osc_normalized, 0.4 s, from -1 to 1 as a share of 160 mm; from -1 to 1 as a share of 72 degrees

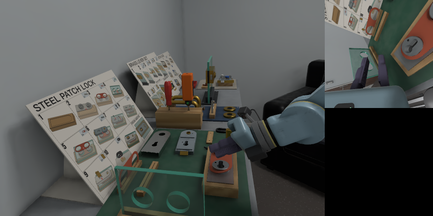R 526 -77 111, 77 45 -46, -5 -68 -73, 23. Base. Camera 277 336 403, 68 -65 -34, -71 -70 -8

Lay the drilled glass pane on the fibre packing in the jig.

[0.091, 0.471, 0.197, -0.364, 0.071, 0.219, 0.36, 0.000, 0.000, 0.000]
